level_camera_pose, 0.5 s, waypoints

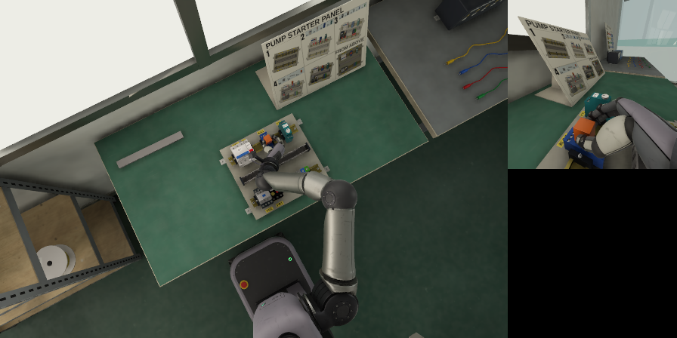R 57 1133 300, -36 67 65, 87 0 49, 18, tips 14 24 104, 20 54 106, 5 54 104, -8 36 47. Base. Camera 1204, 0 99 16, 100 0 0
R514783325464567565587500549018t500500500i500500500m500500500r500500500 B500500500

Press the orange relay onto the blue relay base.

R514786325464568564587500549003t498520493i499489496m499492497r500499501
